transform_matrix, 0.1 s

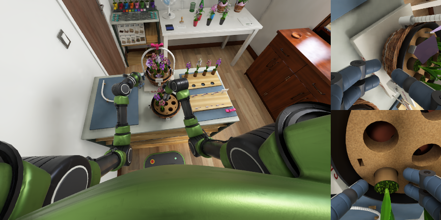R 554 -40 115, 0 45 -89, -100 1 1, 44, tips 0 -31 145, 12 30 146, -12 31 147. L 652 86 192, 55 -26 -79, 61 -51 60, 13, tips 0 16 145, 12 -14 146, -12 -15 146. Base. Camera 96 -8 804, 45 -6 -89, -13 -99 0
right matrix: -0.017 -1.000 -0.004 0.554 -0.893 0.013 0.449 -0.040 -0.449 0.012 -0.893 0.115; gripper: 0.044; thumb: 0.000 -0.031 0.145; index: 0.012 0.030 0.146; middle: -0.012 0.031 0.147
left matrix: 0.563 0.614 0.553 0.652 0.818 -0.512 -0.264 0.086 0.121 0.601 -0.790 0.192; gripper: 0.013; thumb: 0.000 0.016 0.145; index: 0.012 -0.014 0.146; middle: -0.012 -0.015 0.146
base: 0.000 0.000 0.000

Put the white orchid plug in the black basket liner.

right matrix: -0.017 -1.000 -0.004 0.554 -0.893 0.013 0.449 -0.042 -0.449 0.011 -0.893 0.117; gripper: 0.046
left matrix: 0.563 0.614 0.553 0.652 0.818 -0.512 -0.263 0.086 0.122 0.600 -0.790 0.192; gripper: 0.014; index: 0.012 -0.015 0.146
